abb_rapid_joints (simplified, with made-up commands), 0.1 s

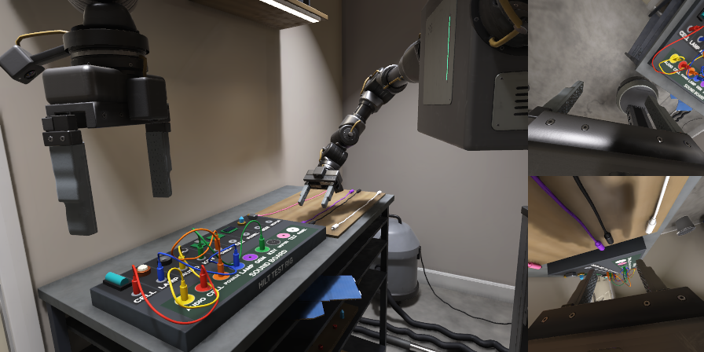R joints 72 76 -123 110 -4 21 -131, 397 -328 81, 27 77 -57, -93 36 4, 70. L joints -48 134 40 108 -65 21 145, 490 400 284, 0 0 -100, 0 -100 0, 110. Torso joints 755. Base. Camera 276 676 364, 26 -95 -19, -97 -25 -5
T_ROB_R: MoveAbsJ [72.4,76.1,-122.7,109.7,-3.9,20.6,-130.8], v10, fine, tool0;
T_ROB_R: g_MoveTo 69.5;
T_ROB_L: MoveAbsJ [-48.3,134.1,39.9,108.2,-64.8,20.8,144.5], v10, fine, tool0;
T_ROB_L: g_MoveTo 110.0;
Set_torso [754.7];
Set_base [0.0,0.0,0.0];

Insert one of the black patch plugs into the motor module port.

T_ROB_R: MoveAbsJ [71.9,75.8,-122.9,109.2,-3.4,21.0,-133.4], v40, fine, tool0;
